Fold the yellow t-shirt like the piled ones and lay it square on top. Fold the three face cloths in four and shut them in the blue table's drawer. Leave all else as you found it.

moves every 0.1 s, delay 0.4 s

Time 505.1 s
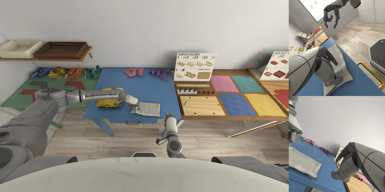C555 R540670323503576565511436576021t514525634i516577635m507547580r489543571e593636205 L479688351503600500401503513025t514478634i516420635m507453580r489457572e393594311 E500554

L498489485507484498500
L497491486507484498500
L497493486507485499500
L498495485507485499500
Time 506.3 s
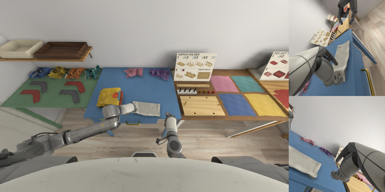C555 R540670323503576565511435576021t514525634i516577635m507547580r489543571e593636206 L476677336502596526413515452026t514479634i516420635m507453580r489457572e381623262 E500554

L500508484508486495500t500501500i500499500
L500509484508486494500t499504500i500496500
L500510484508486494500t500501500i500499500
L500511484508486494500t499504500i500496500
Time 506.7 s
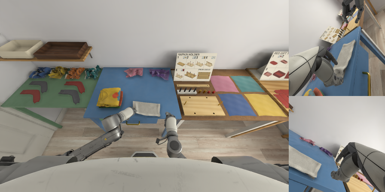C555 R540670323503576565511435576021t514525634i516577635m507547580r489543571e593636206 L476678331504593536427527438030t513481634i516417635m507453581r489457572e391634238 E500554

L500512484508486494500t500501500i500499500
L501514484507486494500t499504500i500496500
L501515485506487495500t499504499i500496500
L500510490504492497500
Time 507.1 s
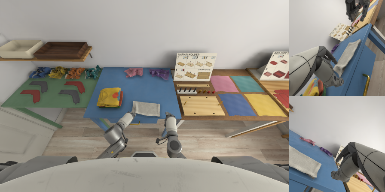C555 R540670323503576565511435576021t514525634i516577635m507547580r489543571e593636206 L475681325504588547444541428034t513484634i516414635m507453581r489457572e411640213 E500554

L499504496t500502500
L498501500500499500500
L498500500
hold
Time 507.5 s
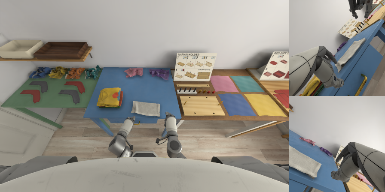C554 R540670323503576565511435575021t514525634i516577635m507547580r489543571e593636207 L475686320502583556462552424040t512487634i516410635m507453581r489457572e447636192 E500554

hold
hold
hold
L499500501
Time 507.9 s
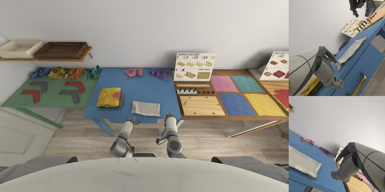C555 R540670323503576565511435576021t514525634i516577635m507547580r489543571e593636206 L475687319500582557465554423042t512489634i516409635m507453581r489457572e453635190 E500554

hold
hold
hold
Lt500497500i500496500m500500501
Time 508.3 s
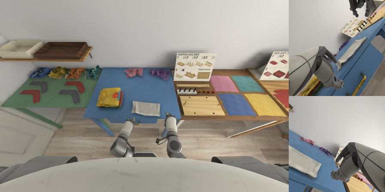C555 R540670323503576565511435576021t514525634i516577635m507547580r489543571e592636207 L475687319500582557465554423042t512489634i516409635m507453581r489457572e453635190 E500554

Lt504476501i502483498m499501516r500501507
Lt510445494i506460489m497469549r498491536
Lt515422476i509449477m497412547r494446557
Lt515427464i509460477m499389516r492399534
Lt510456471i507479484m501416486r494397497
Lt504482485i504492492m501464480r498436475
